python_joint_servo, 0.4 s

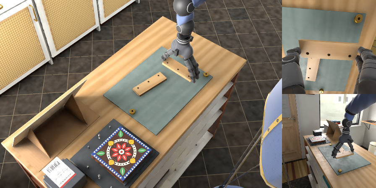R joints 92 67 -119 124 -66 -14 -14, 525 -418 84, -1 0 -100, -92 39 1, 152, tips 0 -97 174, 15 97 174, -15 96 175. Torso joints 865. Base. Camera 396 608 1189, 18 -58 -79, -95 -31 1
arm.servo_j([1.603, 1.178, -2.085, 2.163, -1.157, -0.251, -0.241])
arm.gripper.move(0.152)
arm.move_thumb(0.000, -0.097, 0.174)
arm.move_index(0.015, 0.097, 0.174)
arm.move_middle(-0.015, 0.096, 0.175)
torso.move(0.865)
base.move(0.000, 0.000, 0.000)

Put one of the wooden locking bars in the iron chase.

arm.servo_j([1.576, 0.996, -2.059, 2.162, -1.164, -0.256, -0.060])
arm.move_thumb(0.000, -0.062, 0.183)
arm.move_index(0.015, 0.071, 0.182)
arm.move_middle(-0.015, 0.068, 0.184)
torso.move(0.868)
base.move(0.000, 0.000, -0.001)
